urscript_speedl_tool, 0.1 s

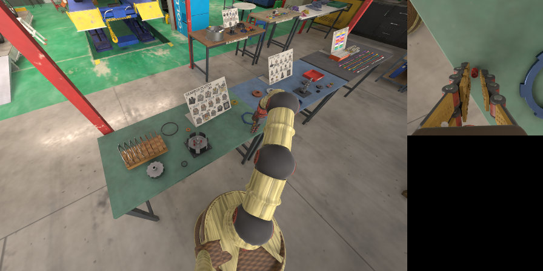R 410 886 699, 0 100 -1, -11 1 99, 16. Base. Camera 928, 0 81 59, 100 0 0

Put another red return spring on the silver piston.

speedl(in_tool([0.003, -0.003, 0.007, -0.02, -0.01, 0.01]), a=5)
rq_move(202)
set_base([0.000, 0.000, 0.00])
